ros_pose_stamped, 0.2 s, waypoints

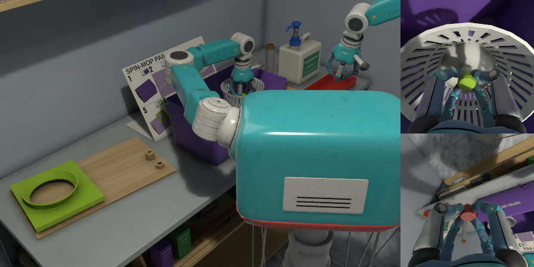R 380 -95 310, 26 12 -96, 30 93 20, 21, tips 0 -17 122, 18 0 123, 0 17 122, -16 0 122. L 552 218 134, 1 -1 -100, -15 -99 0, 25, tips 0 18 122, 20 0 122, 0 -20 122, -19 0 123. Base. Camera -936 163 961, 82 13 -55, 12 -99 -5
right_pose: {position: {x: 0.3804, y: -0.0955, z: 0.3098}, orientation: {x: 0.164, y: 0.976, z: 0.083, w: 0.120}}
right_gripper: {position: 0.0209}
right_thumb: {thumb_x: 0.0000, thumb_y: -0.0171, thumb_z: 0.1223}
right_index: {index_x: 0.0180, index_y: 0.0000, index_z: 0.1225}
right_middle: {middle_x: 0.0000, middle_y: 0.0172, middle_z: 0.1223}
right_ring: {ring_x: -0.0165, ring_y: 0.0000, ring_z: 0.1222}
left_pose: {position: {x: 0.5516, y: 0.2178, z: 0.1341}, orientation: {x: 0.997, y: -0.075, z: 0.003, w: 0.002}}
left_gripper: {position: 0.0248}
left_thumb: {thumb_x: 0.0000, thumb_y: 0.0183, thumb_z: 0.1225}
left_index: {index_x: 0.0196, index_y: 0.0000, index_z: 0.1223}
left_middle: {middle_x: 0.0000, middle_y: -0.0199, middle_z: 0.1224}
left_ring: {ring_x: -0.0186, ring_y: 0.0000, ring_z: 0.1226}
base: {forward: 0.0000, left: 0.0000, turn_left: 0.000}

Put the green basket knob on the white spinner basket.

right_pose: {position: {x: 0.3808, y: -0.0954, z: 0.3091}, orientation: {x: 0.164, y: 0.976, z: 0.083, w: 0.120}}
right_gripper: {position: 0.0059}
right_thumb: {thumb_x: 0.0020, thumb_y: 0.0109, thumb_z: 0.1023}
right_index: {index_x: -0.0220, index_y: -0.0040, index_z: 0.0875}
right_middle: {middle_x: 0.0080, middle_y: -0.0168, middle_z: 0.0954}
right_ring: {ring_x: 0.0136, ring_y: -0.0060, ring_z: 0.1012}
left_pose: {position: {x: 0.5516, y: 0.2191, z: 0.1297}, orientation: {x: 0.952, y: -0.305, z: 0.003, w: -0.001}}
left_gripper: {position: 0.0097}
left_thumb: {thumb_x: 0.0000, thumb_y: -0.0007, thumb_z: 0.1115}
left_index: {index_x: -0.0015, index_y: -0.0020, index_z: 0.1113}
left_middle: {middle_x: 0.0010, middle_y: 0.0072, middle_z: 0.1063}
left_ring: {ring_x: 0.0045, ring_y: -0.0020, ring_z: 0.1095}
base: {forward: 0.0001, left: 0.0000, turn_left: 0.000}
